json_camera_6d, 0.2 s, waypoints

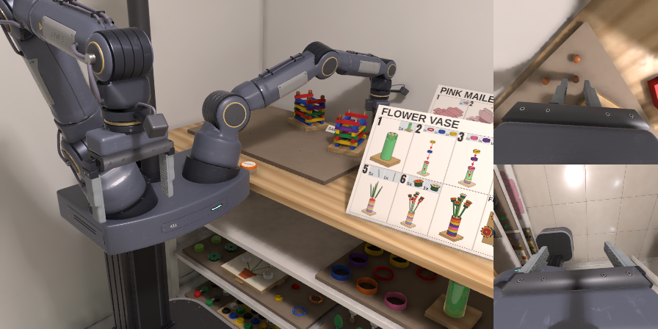R -173 55 727, -1 92 39, -71 27 -65, 110. L 465 -123 1696, -1 92 39, -1 39 -92, 32. Base. Camera 1426, 0 -92 -39
{"right": {"position": [-0.173, 0.055, 0.727], "rotation": [0.700, 0.285, -0.655, -0.714, 0.271, -0.645], "gripper": 0.110}, "left": {"position": [0.465, -0.123, 1.696], "rotation": [1.000, 0.010, -0.007, -0.010, 0.391, -0.920], "gripper": 0.032}, "base": [0.000, 0.000, 0.000]}

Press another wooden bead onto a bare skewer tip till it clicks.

{"right": {"position": [-0.173, 0.056, 0.727], "rotation": [0.700, 0.284, -0.656, -0.714, 0.272, -0.645], "gripper": 0.110}, "left": {"position": [0.464, -0.124, 1.696], "rotation": [1.000, 0.008, -0.008, -0.011, 0.393, -0.920], "gripper": 0.032}, "base": [0.000, 0.000, 0.000]}
